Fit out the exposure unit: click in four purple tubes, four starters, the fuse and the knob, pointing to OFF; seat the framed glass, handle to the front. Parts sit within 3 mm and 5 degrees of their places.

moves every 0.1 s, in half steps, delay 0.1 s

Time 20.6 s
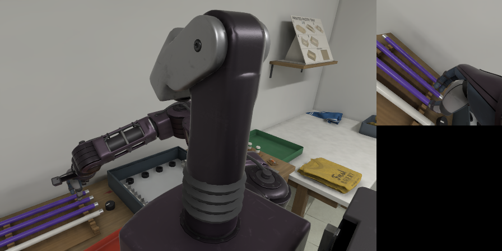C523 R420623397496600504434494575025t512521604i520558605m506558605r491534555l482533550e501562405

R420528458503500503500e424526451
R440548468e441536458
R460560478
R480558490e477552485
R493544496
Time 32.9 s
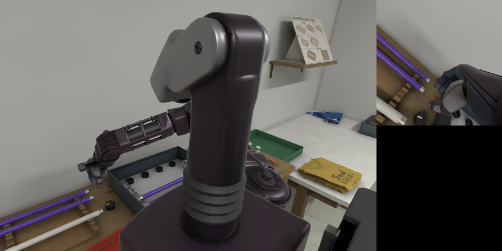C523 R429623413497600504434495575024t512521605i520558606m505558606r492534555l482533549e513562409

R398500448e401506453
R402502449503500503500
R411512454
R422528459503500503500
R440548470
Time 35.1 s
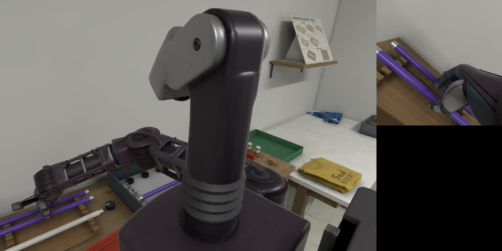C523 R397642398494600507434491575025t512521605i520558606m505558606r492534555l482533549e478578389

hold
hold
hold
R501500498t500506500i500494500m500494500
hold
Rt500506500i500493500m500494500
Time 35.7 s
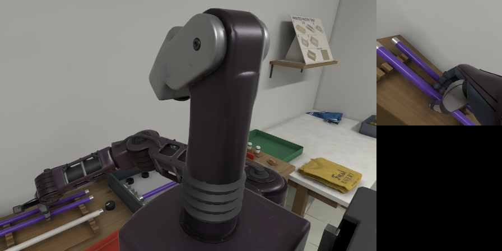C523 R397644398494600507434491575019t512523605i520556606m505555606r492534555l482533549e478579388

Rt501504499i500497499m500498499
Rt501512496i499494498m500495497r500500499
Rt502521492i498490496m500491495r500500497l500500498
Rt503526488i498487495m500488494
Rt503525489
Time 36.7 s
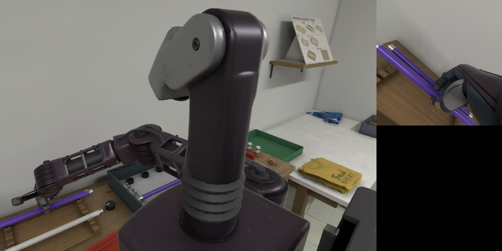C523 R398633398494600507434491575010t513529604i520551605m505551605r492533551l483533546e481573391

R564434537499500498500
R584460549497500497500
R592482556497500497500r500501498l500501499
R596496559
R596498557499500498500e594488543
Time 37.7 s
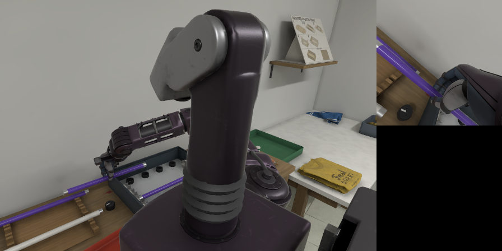C523 R441624425497600503434496575010t513529604i520551605m505551605r492534548l482534543e521563411

R594498556499498498500e591502503
R594498556499500498500
R596498557499500498500
R593500554497500497500
R593502554497500495500
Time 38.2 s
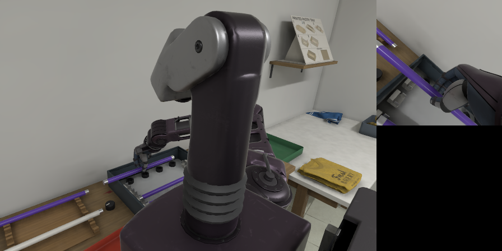C523 R467624440498600501433498574010t513529604i520551605m505551605r492534548l482534543e546564412

R582514548
R562532537
R539546524e518510495
R520546512e504508499
R505530504500500500500
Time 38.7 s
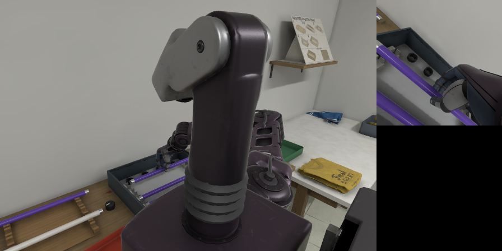C523 R483631450500600500433500574010t513529604i520551605m505551605r492534548l482534543e559568409

R501514498
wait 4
R499498498
R497498497
hold
hold
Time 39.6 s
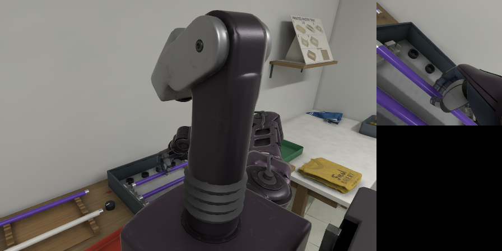C523 R483634451500600500433500574010t513529604i520551605m505551605r492534548l482534543e558569409

hold
R503506497
R504514495501502498500
R503520497
R501524496
R501524498
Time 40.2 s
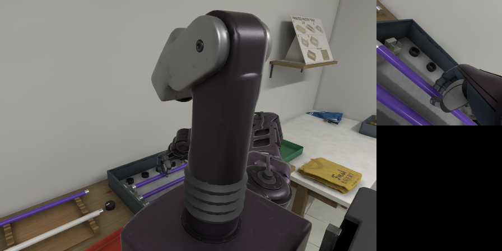C523 R484637450501600500434501575010t513529604i520551605m505551605r492534548l482534543e558570410

R499520498
R499512498
hold
hold
Rt501512496i499493498m500493497r500501500
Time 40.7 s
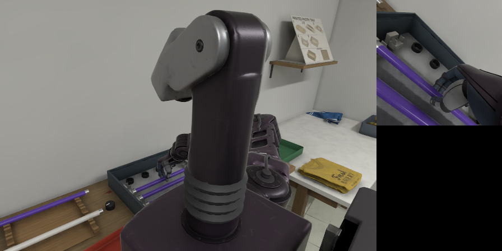C523 R484641450501600500434500575010t512529604i520551605m505551605r492534548l482534543e557571410

R498500499t500499500i500499500m500499500r500500499
R498494501t500498500i500502500m500502500r500499500
R498488501t500497500i500505500m500505500r500499500
R498478499i500504500m500504500
R498472499i500502500m500502500
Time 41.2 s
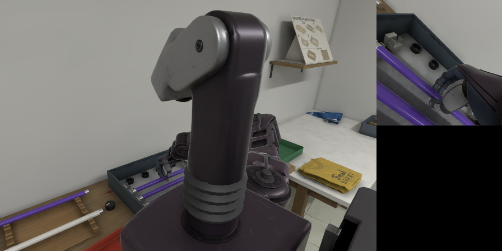C523 R484640451501600500434501575017t512525604i521554605m505554605r492534548l482534543e557571410

R499480498t500499500r500500501l500500501
Rr500500504l500498502
Rl500499504
Rt500499500i499500500
Rt500502500i499498500m500498500r500500505l500500505
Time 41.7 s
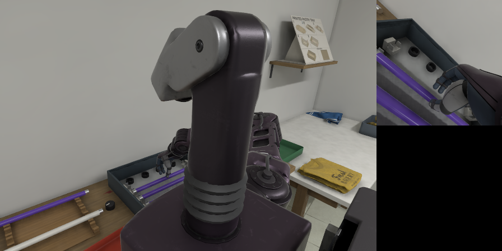C523 R484637451501600500434501575019t512524604i521555605m505555605r492534551l482533546e558570410

R499500498t500504500i499495500m500495500
R499504498
R501506496t500504500i500495500m500495500
Rt500504500i500496500m500496500
R501506496t500501500i500499500m500499500
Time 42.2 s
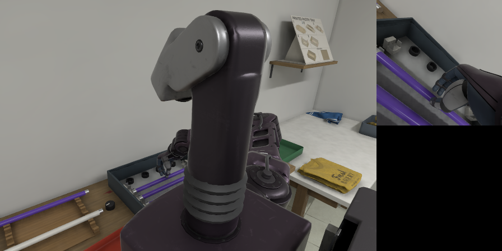C523 R484638451501600500434501575009t512528604i520550605m505550605r492533556l482533550e558570410

R501512496t501513496i499494498m499494497r500500499l501500499
R501516496t500502500i500499500m500499500r499500500
R501516498t501506498i500497499m500497499r500500499
R501522498500500500500m500496499r500501498l500500499
R501526498l500500498
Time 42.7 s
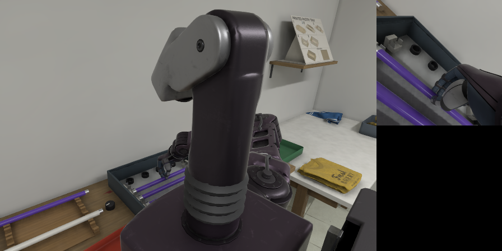C523 R484639451500600501434500575005t512531604i520547605m505549605r492533555l483533550e558571410

R501526498
Rm500497499r500500499
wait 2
R501514498t501504499m500498499
R501504498t500501500i500499500m500499500
R501496498t500498500i500501500m500501500
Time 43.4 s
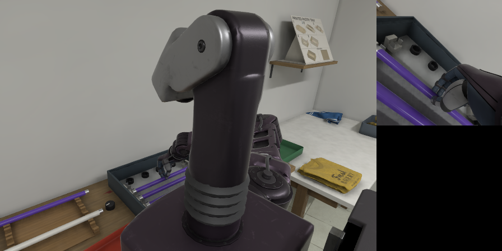C523 R484639451500600501434500575005t512530604i520547605m505549605r492534553l482533548e558571410

R501486498t500496500i500504500m500504500
R497464497t500492500i500508500m500508500r500500501
R488442492i500509500m500508500l500500501e501474498
R466432480t500494501r500500502
R440432468m500503501l500500501
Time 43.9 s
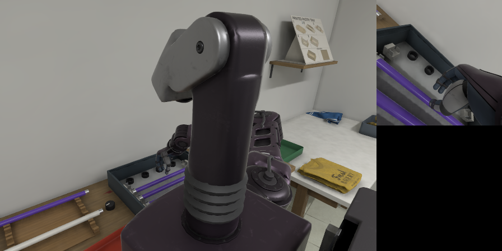C523 R482631450501600500434500575020t512523604i520556605m505556605r492534554l482533548e558568409

R416456457502500501500l500500501
R404480452503500503500l500500501
R398496450r500500501
R398500448501500502500
R398500448e406490502
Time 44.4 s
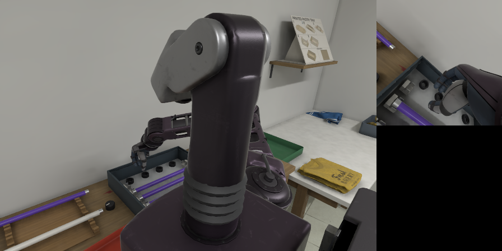C523 R457623438499600502434498575025t512521605i520557605m505558606r492534555l482533550e538563413

R398498448503500503500e405488496
R398498448
R398500448
R400500449501500502500
R400498449503500503500
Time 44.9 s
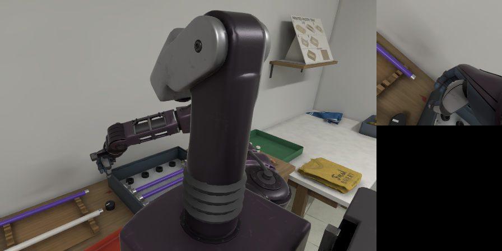C523 R432623426498600503434496575025t512521605i520558605m505558606r492534556l482533550e517562411

R400498449503500503500e405504462
R399498446e403504454
R399498446503500503500e407510446
R402502449e409522441
R409514453503500503500e414530436
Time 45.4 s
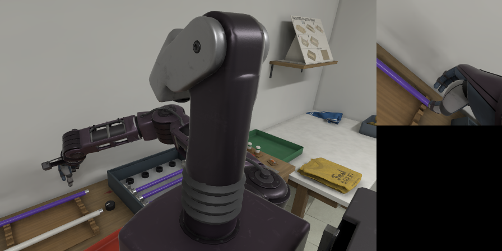C523 R406623413496600505434494575025t512521605i520558605m505558606r492534556l482533550e492564400

R422528459e427536435
R442548469503500503500e443544444
R462560481
R480558490
R493544496
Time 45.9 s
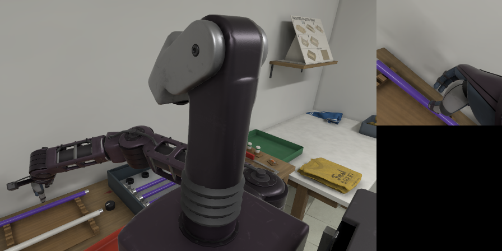C523 R390634405495600507434492575025t512521605i520558605m505558606r492534556l482533550e475575385

R499524498
hold
R501500498
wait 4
R502498499
hold
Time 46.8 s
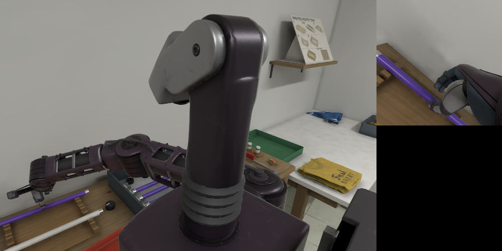C523 R389639405495600507434491575025t512521605i520558605m505558606r492534556l482533550e473579382

hold
hold
R502512499
R504522499
R502526499
R500520500
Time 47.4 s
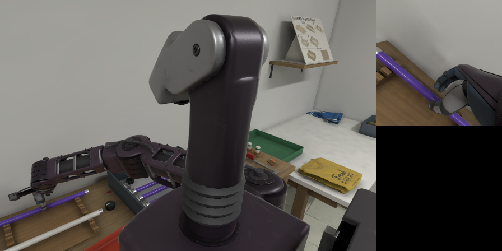C523 R390641405495600507434491575025t512521605i520558605m505558606r492534556l482533550e473581382

hold
hold
hold
Rt501506500i500496501m500494500
Ri500491501
Ri500496501m500494500
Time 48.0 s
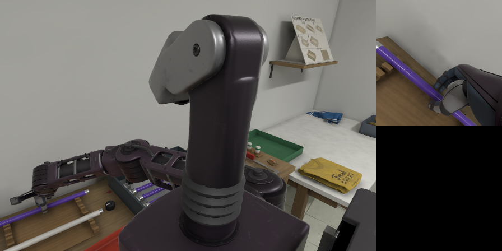C523 R390644406495600507434491575023t512522605i520557605m505557606r492534556l482533550e473583381

Rt500505500i500495500m500495500
Rt500505499i499496499m500497499
Rt501514495i499491497m499493497r500500498l500500499
R501496498t503523490i498487495m499490494l501500498
R501480498r500500497
